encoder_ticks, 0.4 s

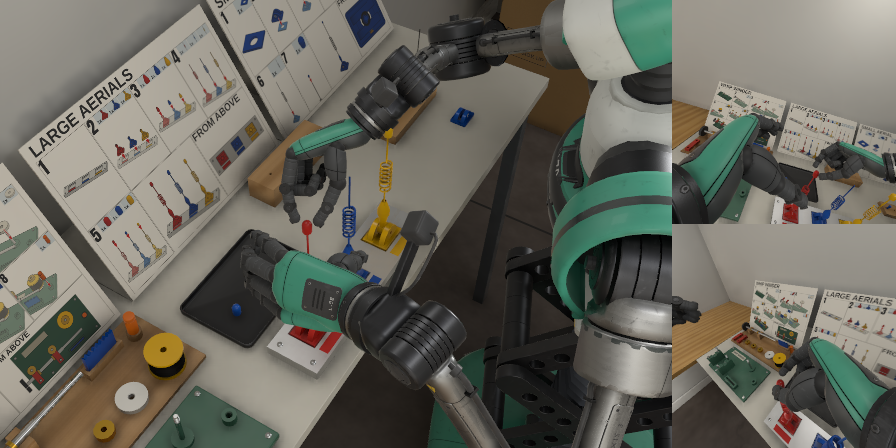R joints 63 23 -56 123 36 -78 93, 443 112 274, 0 67 -75, 100 1 1, 7, tips 15 31 124, 16 63 125, 6 44 71, -10 40 64, -22 39 57. L joints 9 40 37 137 85 -79 49, 408 246 372, 21 -80 -57, -98 -14 -17, 96, tips 15 12 123, 21 -106 124, 4 -106 125, -13 -107 122, -28 -104 102. Torso joints 237. Base. Camera 259 802 1081, 13 -64 -76, -98 -20 0
2764,2312,1406,3453,2454,1156,3104,7,15,31,124,16,63,125,6,44,71,-10,40,64,-22,39,57,2153,2506,2472,3607,3011,1144,2605,96,15,12,123,21,-106,124,4,-106,125,-13,-107,122,-28,-104,102,237,0,0,2048

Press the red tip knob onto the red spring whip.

2771,2308,1412,3451,2462,1148,3103,4,15,34,124,16,60,125,6,43,74,-10,40,66,-22,39,60,2153,2506,2472,3606,3011,1144,2605,96,15,12,123,21,-106,124,4,-106,125,-13,-107,122,-28,-104,102,237,0,0,2048
